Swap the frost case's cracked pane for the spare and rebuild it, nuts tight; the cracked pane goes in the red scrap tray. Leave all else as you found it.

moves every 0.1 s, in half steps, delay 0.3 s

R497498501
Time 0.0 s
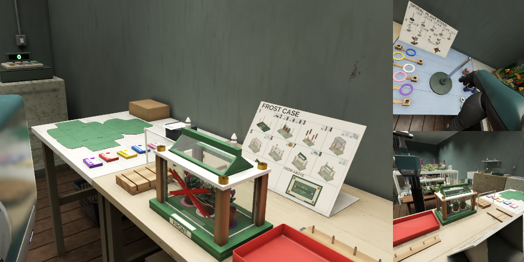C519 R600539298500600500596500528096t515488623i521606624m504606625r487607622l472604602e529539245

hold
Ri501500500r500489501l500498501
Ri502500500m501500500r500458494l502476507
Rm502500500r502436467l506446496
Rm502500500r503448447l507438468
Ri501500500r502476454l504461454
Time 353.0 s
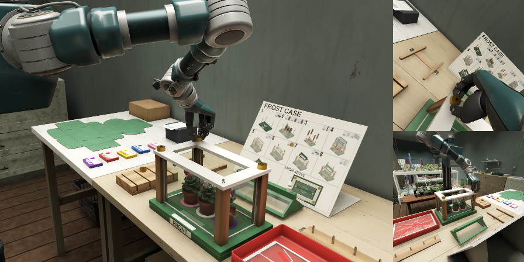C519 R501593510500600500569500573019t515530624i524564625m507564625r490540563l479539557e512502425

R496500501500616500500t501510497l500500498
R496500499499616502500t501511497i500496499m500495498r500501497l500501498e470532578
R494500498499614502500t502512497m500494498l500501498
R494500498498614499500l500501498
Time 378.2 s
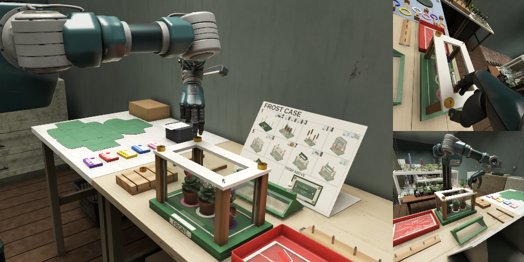C519 R501587510500600500513500401037t515521624i524573625m506573625r490540566l478539560e500512459

R497500501500496500500
hold
hold
hold
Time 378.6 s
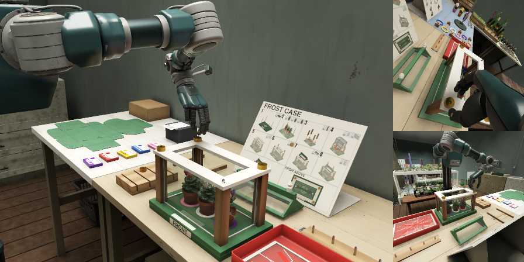C519 R501587510500600500548500413037t515521624i524573625m506573625r490540566l478539560e500508458

R496510499t500501500i500499500
R496522499t500506499i500497499m500498499r500500498l500500498
R497528501t500504500i500496500m500496500r500500499l501500500
R497526501i500499500m500498500l500500499
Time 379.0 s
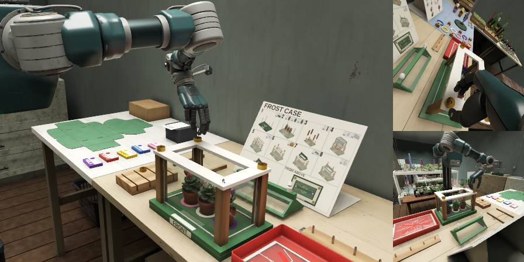C519 R501587510500600500549500413037t515521624i524573625m506573625r490540566l478539560e500508458

R496516501t500499501m500500501r500500501l500500501
R496506501500502500500t500503500i500496500m500496500
hold
Rt500504500m500495500
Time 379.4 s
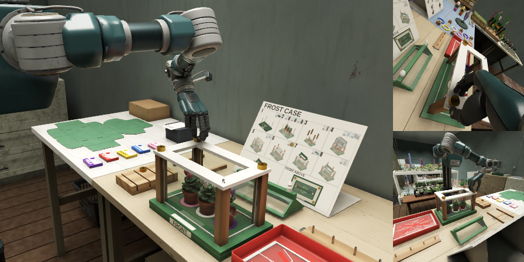C519 R501593510500600500549500413030t515525624i524570625m506570625r490540565l479539559e500511459

Rt500504500i500496500m500496500
Ri500496500m500496500
Rt500504500i500498500m500495500
Rt500502499m500499499
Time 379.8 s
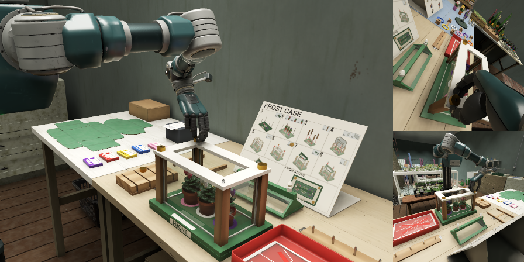C519 R501593510500600500548500412023t515528624i524566625m506566625r490540566l478539560e500512459

Rt501510497i499495498m500496498r500500498l501500498
R497498501498506499500t501518494i498491497m500493496r500500497
R498498499498520499500t501516495m500493497l501500497
R496498499500536500500m500493497r500500497
R496498499502544501500t503516495m500492497r500500497l501500497
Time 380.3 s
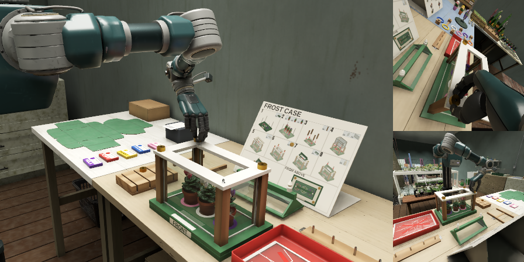C519 R501593510500600500547500412019t515530624i524564625m506564625r490540565l479539559e500512459

R496498499500546500500t504515496i499492498m499493498r500500497
R496498499500546500500t506517495i499491498m499492497r500500497l500500498
R496498499500544500500t507520493i499491497m499490496r500500497l500500498
R496498499500534500500t509522492i498490496l500500498
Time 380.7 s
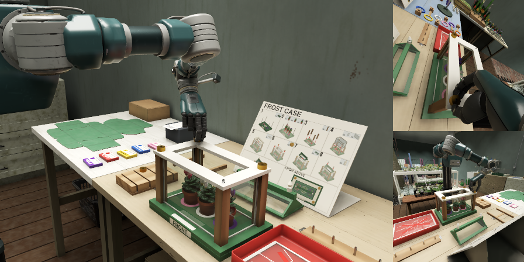C519 R501593511500600500522500402017t512531623i523563625m507563625r490540562l479539556e499514460

R496498499500498500500m500489495r500501498l500501498
Rt512522492i498491497r500501498l500501498
hold
hold
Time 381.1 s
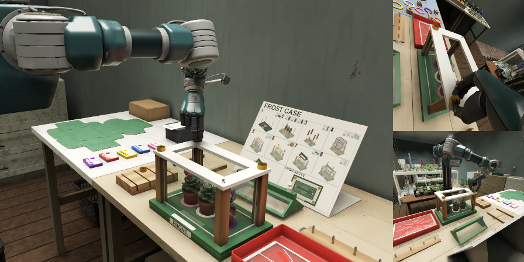C519 R501593511500600500496500400016t509532623i524562625m506563625r490540559l479540553e499518460

Ri497489497r499501499l500501499
hold
R499498497501516498500t512522492r499502499
R501498498501538498500
R501500498500550500500
R501500498500552500500t514522492m499489495r500501500
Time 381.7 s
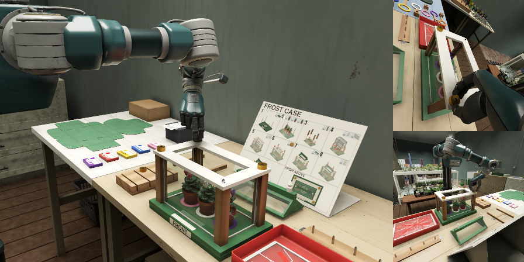C519 R501593511500600500503500400016t511532623i524563625m507563625r490541556l478541551e499517460

R499500497500538500500
hold
hold
R494498498t511520493i498492497m499488495
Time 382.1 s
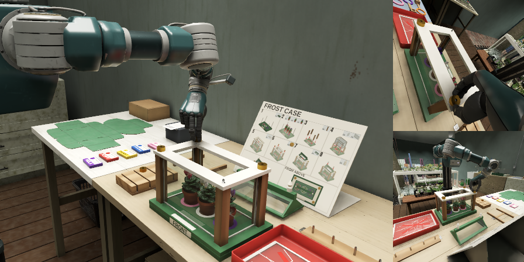C519 R501593511501600500472500404016t512532623i524562625m507564625r490542556l478541551e499519460

Rt505509498i499496499m500495498
R494498498t500499500i500501500m500501500
Rt500499500
R496498499t500499500i500502500m500502500
Rt501499500i500502500m500503500
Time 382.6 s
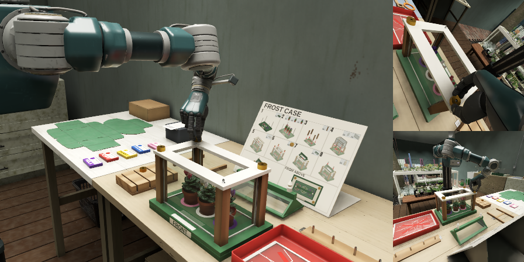C519 R502593510500600501465501406017t513531624i524561625m506564625r490543556l478541551e500520459

R496498501t501497500i500504500m500504500
Rt502492500i500509500m500507500r500498503l500500503
Rm500504500r500497504l500499503
Rm500503500r500498506l501498506
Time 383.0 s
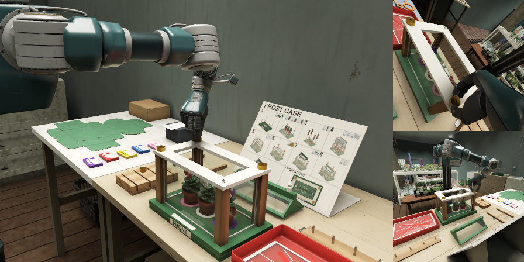C519 R501592510500600500465500406022t512528624i524564625m506567625r490543556l478541551e500520459

R496496501500498500500t501499500l500499504
R488474504500486500500l500500503
R475454513500470500500t501500500i500501500r500500502l500500502
R444464530501454498500r500500502
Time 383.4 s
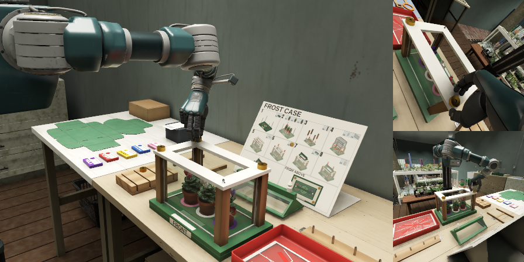C519 R501592510500600500465500406036t514521624i524572625m506572625r490540561l478540555e500520459

R416486548499442497500t500499500m500501500r500500502
R406498555498438499500r500500502l501500501e441476569
R404500554498438499500i500501500r500500502e444494559
R406500553500440500500e449526551
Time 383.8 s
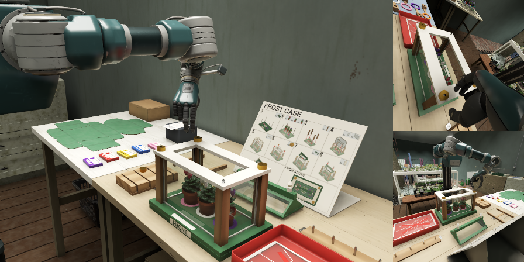C519 R493586515500600501491501400036t515521624i524573625m506572625r490540564l478540558e498515462

R407502551500440500500l500499501
R407506551500438500500
R409510552500434500500t500499500m500501500
R420536545500426500500
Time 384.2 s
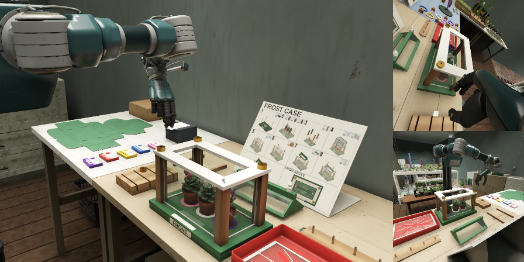C519 R473586527500600500537500407038t515521624i524574625m506573625r490540566l479540559e486515475

R435562537500422500500
R459586522502424501500e497642484
R480598508502430501500e518674460
R501614498502434501500e516646451
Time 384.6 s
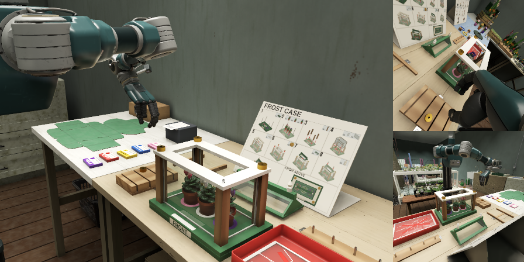C519 R455592538500600499579499439039t515520624i524574625m506574625r490540566l478539560e472516485

R501610496503438499500e511598455
R499594496503448499500e510576459
R499576496503458499500e506562462
R503542497501476498500e504536476
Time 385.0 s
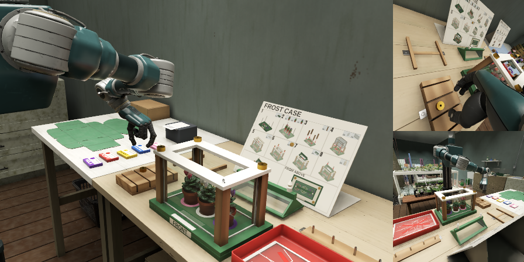C519 R451613540499600500599500487039t515520624i524574625m506574625r490540566l478539560e472542480

R503514497
hold
hold
hold
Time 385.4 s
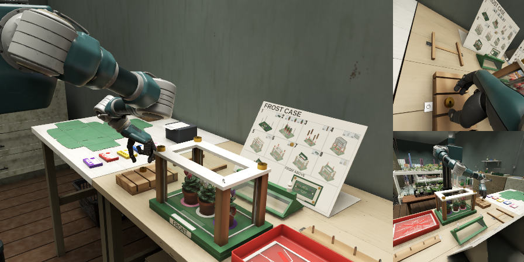C519 R450626540500600500599500513039t515520624i524574625m506574625r490540566l478539560e473554473

hold
R501500498
R501500496
hold
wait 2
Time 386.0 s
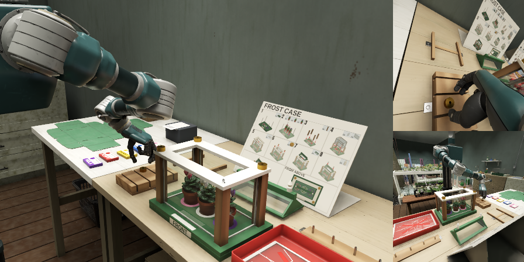C519 R451626540500600500599500512039t515520624i524574625m506574625r490540566l478539560e473555473

R498512499t500501500i499499500m500499500e494518494
R498526499t501506499i499497499m500497499r500500498l500501499e485534487
R498534499t500500501i499500500m500499500r501500500l501500500e482538484
R500532500t500504500i500498500m500498500r500500499l501500499e484532484
R498520499t500499501i501500501r500500501l500500501e489522490
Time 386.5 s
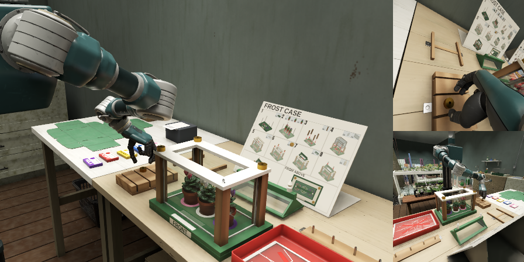C519 R451627540500600500599500512039t515520624i524574625m506574625r490540566l478539560e473556472

R498506499t500504500i501496500m500496500
R498502499500500500500t500504500i500496500m500496500
Ri500495500m500496500
R499502497t500504500i500495500m500496500
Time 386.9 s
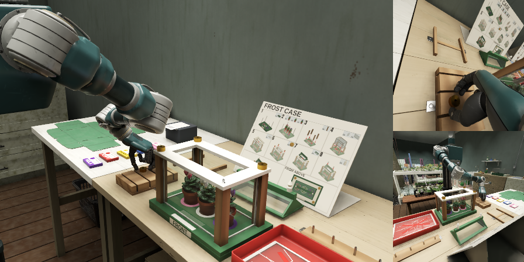C519 R451633540500600500599500512034t515523624i523572625m506572625r490540565l479539559e470563469

Rt500503500i500495500m500496500
Rt500503500i500495500m500496500
R500500500t500504500i500495500m500496500
Rt500499500i499500500m500496500
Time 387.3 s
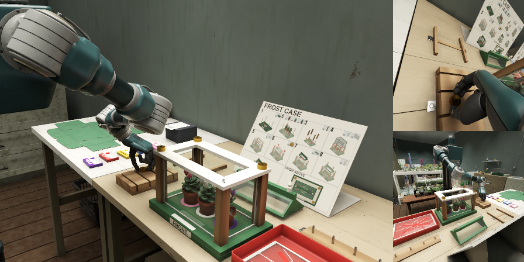C519 R451634540500600500599500512025t515527624i524567625m506567625r490540566l478539560e469563469

Ri500501500m500495500
Rt500504499i499497499m500499500
Rt501511498i499493499m500498499r500500498l501500498
Rt501513497i499493498m500498498r500500497
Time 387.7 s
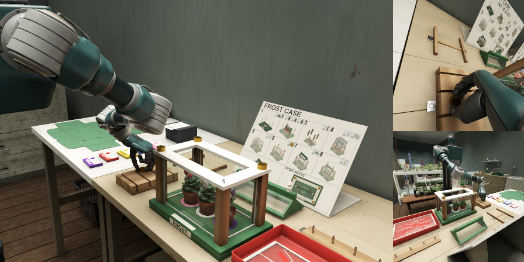C519 R451634540500600500599500512020t515528625i524563626m506563625r490540566l478539560e469563469

Rt501510498i500495499l501500497
Rt501511497i499494498m500496498r500500497l501500497
Rt501513497i499493498m500495498r500500497
Rr500500497l500500498
